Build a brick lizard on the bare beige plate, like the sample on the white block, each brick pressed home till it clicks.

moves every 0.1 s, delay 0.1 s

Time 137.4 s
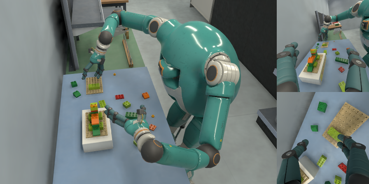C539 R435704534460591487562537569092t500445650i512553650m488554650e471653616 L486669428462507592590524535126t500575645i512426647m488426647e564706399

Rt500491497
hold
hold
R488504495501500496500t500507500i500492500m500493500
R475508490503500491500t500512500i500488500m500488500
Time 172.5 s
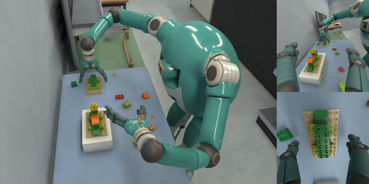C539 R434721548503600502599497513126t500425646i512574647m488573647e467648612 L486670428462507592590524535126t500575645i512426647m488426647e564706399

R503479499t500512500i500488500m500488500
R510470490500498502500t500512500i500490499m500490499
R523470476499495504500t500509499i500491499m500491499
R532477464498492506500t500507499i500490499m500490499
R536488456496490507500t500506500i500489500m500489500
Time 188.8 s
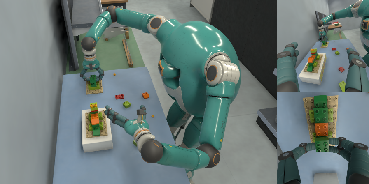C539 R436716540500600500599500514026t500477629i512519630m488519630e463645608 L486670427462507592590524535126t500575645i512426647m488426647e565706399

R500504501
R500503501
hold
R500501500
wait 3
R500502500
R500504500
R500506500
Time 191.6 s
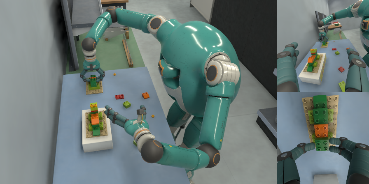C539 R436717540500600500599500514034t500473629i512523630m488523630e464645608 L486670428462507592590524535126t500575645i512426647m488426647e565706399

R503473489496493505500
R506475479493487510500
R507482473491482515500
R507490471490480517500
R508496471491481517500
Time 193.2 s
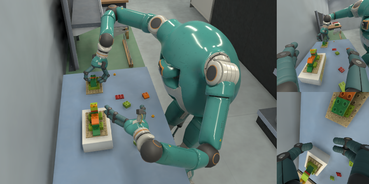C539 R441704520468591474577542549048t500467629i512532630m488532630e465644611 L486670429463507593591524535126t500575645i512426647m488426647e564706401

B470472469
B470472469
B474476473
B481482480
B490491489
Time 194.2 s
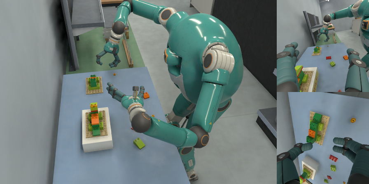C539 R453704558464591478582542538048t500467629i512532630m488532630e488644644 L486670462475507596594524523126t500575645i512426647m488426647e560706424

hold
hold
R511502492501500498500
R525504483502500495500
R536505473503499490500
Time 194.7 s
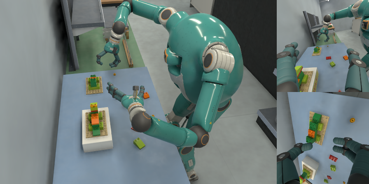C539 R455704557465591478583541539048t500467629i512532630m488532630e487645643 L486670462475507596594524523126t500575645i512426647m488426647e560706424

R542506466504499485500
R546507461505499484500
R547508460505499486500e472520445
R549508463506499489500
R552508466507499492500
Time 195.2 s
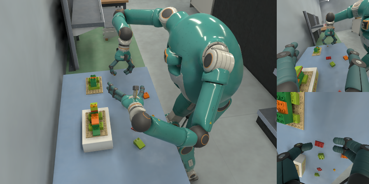C539 R478707539488598485589517542048t500467629i512532630m488532630e473656621 L486670462475507596594524523126t500575645i512426647m488426647e560706424

R554509470507500495500
R554511472507500497500e491510432
R547520476507500497500e496506441
R535528481505500497500e503513456
R519527489502500497500e505517480
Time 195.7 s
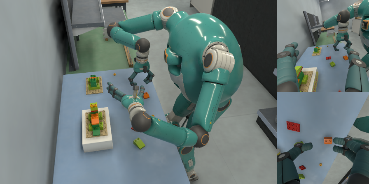C539 R505714524497600498590503544048t500467629i512532630m488532630e466663587 L486670462475507596594524523126t500575645i512426647m488426647e560706424

R507521497
R501511500500500499500
R500504500
hold
hold
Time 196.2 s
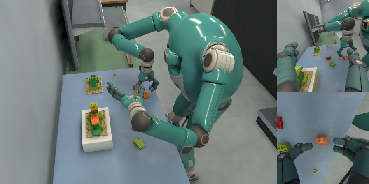C539 R510723521500600500590500544048t500467629i512532630m488532630e468669582 L486670462475507596594524523126t500575645i512426647m488426647e560706424

hold
R500506499t500505500i500495500m500495500
R499513498
R499515498
R499513499t500505500i500495500m500495500
R500510500i500495500m500495500
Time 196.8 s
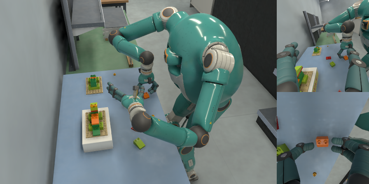C539 R510727520500600500590500544040t500471629i512528630m488528630e469671582 L486670462475507596594524523126t500575645i512426647m488426647e560706424

R500507500t500504500m500495500
Ri500496500m500495500
R500501500t500502500i500496500m500495500
Rt500498500i500496500m500500501
Rt500502499i500498499m500498499
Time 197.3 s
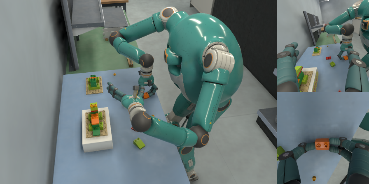C539 R510730520500600500590500544029t500475629i512522630m488521631e469673583 L486670462475507596594524523126t500575645i512426647m488426647e560706424

Rt500510495i500493497m500492496
Rt500517491i500489494m500487493
Rt500517491i500487493m500486493
Rt500518491i500485493m500484493
R500498500i500485494
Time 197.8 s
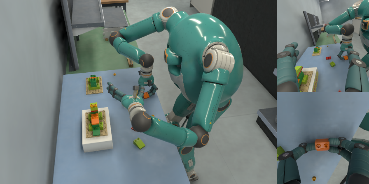C539 R510731520500600500590500544026t500477628i512520629m488520629e469673583 L486670462475507596594524523126t500575645i512426647m488426647e560706424

R500485500
R498471501500499501500
R490460507499489501500
R481458513499477500500
R471469518498468501500
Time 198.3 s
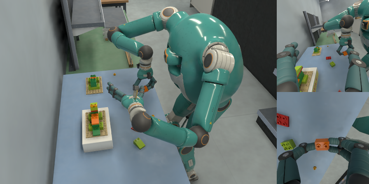C539 R507717522499600499585501553026t500477629i512520630m488520630e467666583 L486670462475507596594524523126t500575645i512426647m488426647e560706424

R464485520497463502500
R461495520496461504500
R462499518495460507500e507483548
R464500517495459510500
R466500517496459511500
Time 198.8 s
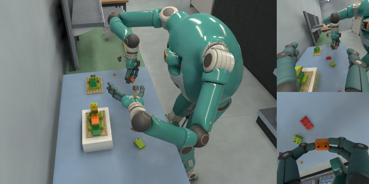C539 R488711532495599489531512594026t500477629i512520630m488520630e467654606 L486670462475507596594525523126t500575645i512426647m488426647e560706424

R467501518497459512500
R467500518499459514500
R468500517500459516500
R468500516501460517500
R467500516503461517500e514484523
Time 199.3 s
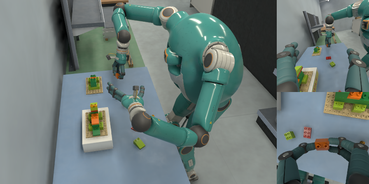C539 R470711541483596477455513588026t500477629i512520630m488520630e475647626 L486670462475507596594524523126t500575645i512426647m488426647e560706424

R466500515506461516500
R464499514510461512500
R463499514514462507500
R461500513517463500500
R460500512519465494500
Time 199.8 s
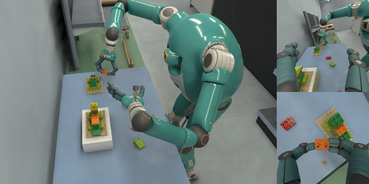C539 R451711550480596479408489537026t500477629i512520630m488520630e479641634 L486670462475507596594525523126t500575645i512426647m488426647e560706424

R460502511517468490500
R463504510514472488500
R474507508508481491500
R485509505503489496500
R493507503
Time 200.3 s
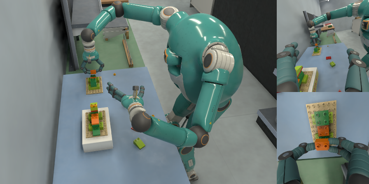C539 R433714555503600497401502489026t500477629i512520630m488520630e471642620 L486670462475507596594524523126t500575645i512426647m488426647e560706424

hold
hold
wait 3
Ri500485493m500485494
hold
R500500500500499500500
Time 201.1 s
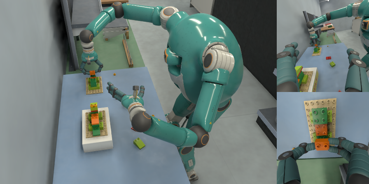C539 R432715556502600498401502487026t500477629i512520630m488520630e470643619 L486670462475507596594524523126t500575645i512426647m488426647e560706424

hold
hold
R501503499501499500500
R501506499502499500500
R501507499
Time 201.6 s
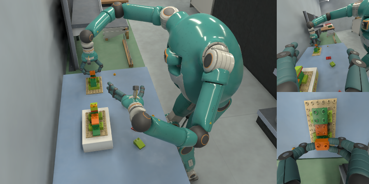C539 R432715556502600498401502485026t500477629i512520630m488519630e470643618 L486670462475507596594524523126t500575645i512426647m488426647e560706424

R500506500
R500506500
R500506500
R500505499
R500503499
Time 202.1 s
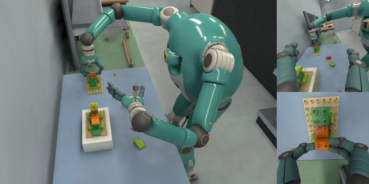C539 R433719555503600499401502485026t500477629i512520630m488519630e470645618 L486670462475507596594524523126t500575645i512426647m488426647e560706424

hold
R500502500
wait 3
R500503500
R500505500
R500508500
R500510500
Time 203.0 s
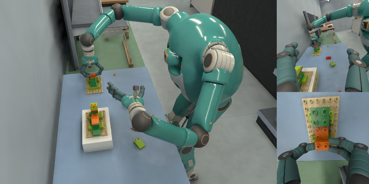C539 R433719555502600499401502485026t500477629i512520630m488520630e470645617 L486670462475507596594525523126t500575645i512426647m488426647e560706424

R500511500
R500511500
R500514500
R501516501
R500500500
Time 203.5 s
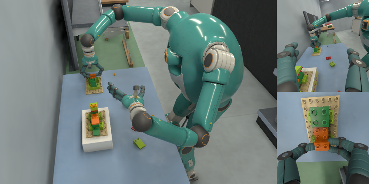C539 R432720555502600499401501485026t500476628i512519629m488519629e470646617 L486670462475507596594525523126t500575645i512426647m488426647e560706424

R500500500
Rm500485493
hold
hold
hold
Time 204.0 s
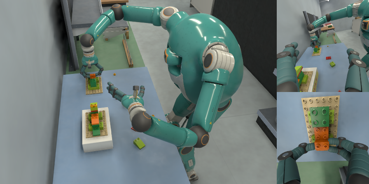C539 R432720555502600499401502485026t500477628i512519630m488519630e470646617 L486670462475507596594525523126t500575645i512426647m488426647e560706424

R501501501t500510496i500492497m500492497
Rt500501500i500499500m500499500
R501500501t500498500i500501500m500501500
R501499501t500497500i500503500m500503500
R501496500t500496500i500504500m500504500
R500490500t500493500i500509500m500509500
R500480500t500493501i500510500m500510500
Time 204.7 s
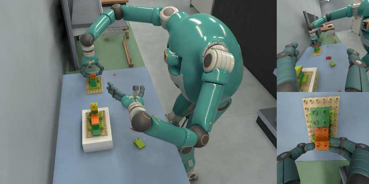C539 R433719555503600499401502485034t500472629i512523630m488523630e470646617 L486670462475507596594524523126t500575645i512426647m488426647e560706424

R502473500499503501500i500507500
R505474501496517505500
R507481502492532509500t500500499
R508487502489539510500t500501499
R510491502487540509500t500501500
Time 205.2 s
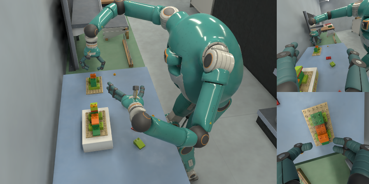C539 R435707555492599492402493517048t500466629i512531630m488532630e473640624 L486670462475507596594524523126t500575645i512426647m488426647e560706424

R511494502485540508500
R511495502483539507500e518494526
R512497502480538506500e519494525
R513499502478538505500
R514500502478535503500
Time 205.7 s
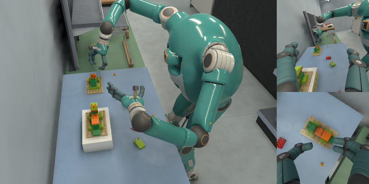C539 R440704556467592477439497579047t500467629i512531630m488532630e482637637 L486670462475507596594524523126t500575645i512426647m488426647e560706424

R513500502479530502500
R511501502484522501500
R508501501489514500500
R504500500494507500500
hold
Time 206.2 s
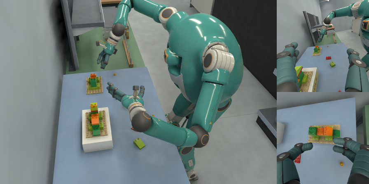C539 R446704556453583469476522594047t500467629i512531630m488532630e489638645 L486670462475507596594524523126t500575645i512426647m488426647e560706424

hold
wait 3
B500503500
B501509500
B503516500
R500500498 B504522500
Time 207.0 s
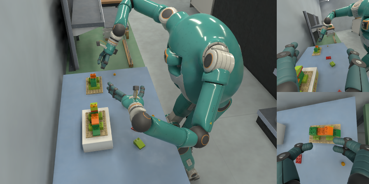C539 R446704555453582468476523594047t500467629i512531630m488532630e490638644 L486670461475508596594524523126t500575645i512426647m488426647e560706422

B504527500
B504531500
B505533500
B505535500
B505535500
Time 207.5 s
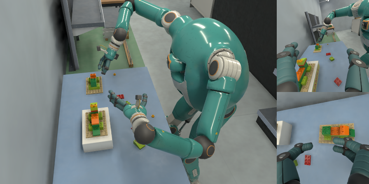C539 R449704540453582469476523594047t500467629i512531630m488532630e492638629 L489670446475507596594525523126t500575645i512426647m488426647e562706408

B505534500
B505531500
B504528500
B503523500
L500500501 B503517500
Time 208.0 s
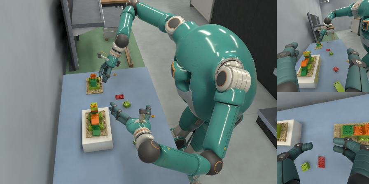C539 R451704523453582469476522595047t500467629i512531630m488532630e495638612 L491670428475507596594524523126t500575645i512426647m488426647e565706390

B502511500
hold
hold
hold
hold
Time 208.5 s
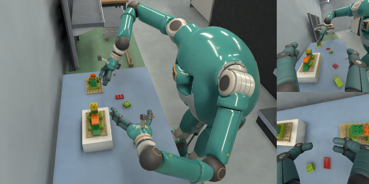C539 R452704517453582469476522595047t500467629i512531630m488532630e496638606 L492670423475507596594524523126t500575645i512426647m488426647e566706385

hold
R509503500503500496500
R518507500506500492500
R525511499509500486500
R528515499512500481500
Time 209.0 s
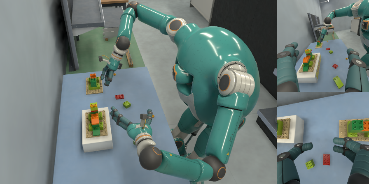C539 R456705518457586472478520595047t500467629i512531630m488532630e494638605 L492670424475507596594524523126t500575645i512426647m488426647e566706385

R528518499515500478500
R526521500515500478500
R521525500513500480500
R514527499510500484500
R507524499506500491500
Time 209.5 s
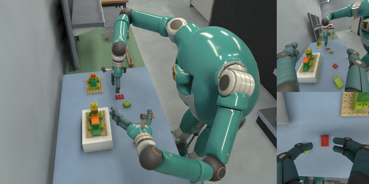C539 R470716518492600495482504598047t500467629i512531630m488532630e484644594 L492670423475507596594524523126t500575645i512426647m488426647e566706385

R502517500
R500509500
hold
hold
hold
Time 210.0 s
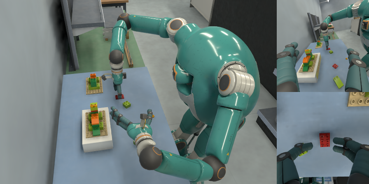C539 R472723518500600500482500598047t500467629i512531630m488532630e482649590 L492670423475507596594524523126t500575645i512426647m488426647e566706385

hold
R499509503t500504500i500495500m500495500e501500502
R499517505
R499518505t500504500m500495500
R499514502t500505500i500495500m500495500
R500508500m500495500
R500503500t500504500i500496500m500495500
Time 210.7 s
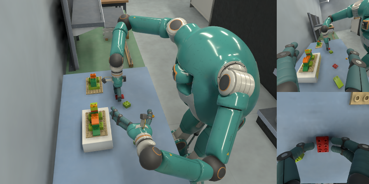C539 R472730520500600500482500598037t500472629i512526630m488527630e483651590 L492670424475507596594524523126t500575645i512426647m488426647e566706385

R500501500i500496500m500495500
Rt500503500i500496500m500495500
Rt500503500i500496500m500495500
Rt500503500i500496501m500498501
Rt500499500i500500501m500499500
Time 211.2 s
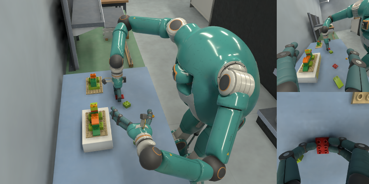C539 R472731520500600500482500598027t500476630i512520630m488520631e483652590 L492670424475507596594524523126t500575645i512426647m488426647e566706385

Rt500501499i500499500m500498499
Rt500502498i500498498m500497498
hold
Rt500504499i500497499m500497499
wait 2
R500487500
R499473501500501501500
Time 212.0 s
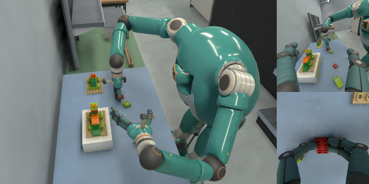C539 R472730520500600500482500598025t500477630i512519630m488519630e483652590 L492670423475507596594524523126t500575645i512426647m488426647e566706385

R496460503498508503500
R492456506496515505500t500505498i500496499m500495499
R486463509491522511500
R482475511487528515500
R479485512485531517500
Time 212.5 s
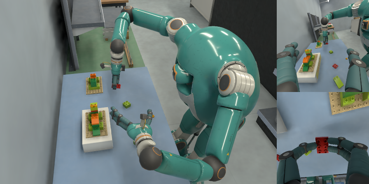C539 R467711522487599492507509599025t500477630i512519631m488519631e487642597 L492670423475507596594524523126t500575645i512426647m488426647e566706385

R477491513485532517500e521489523
R476495513485533513500e516492515
R474498513485535508500
R473499514488535499500
R473502515491534489500
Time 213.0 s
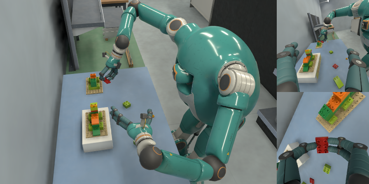C539 R454707529457589486557539572025t500477630i512519631m488519631e497637607 L492670423475507596594525523126t500575645i512426647m488426647e566706385

R471499514496532481500
R472500512500529475500
R473501511502525474500
R475504510502522477500
R482507508502515485500
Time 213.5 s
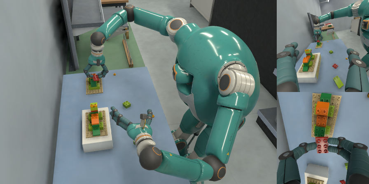C539 R439708537490599499596510528025t500477630i512519631m488519631e489641599 L492670423475507596594524523126t500575645i512426647m488426647e566706385

R490509506501509494500
R495506503501504499500
R498503501
hold
hold
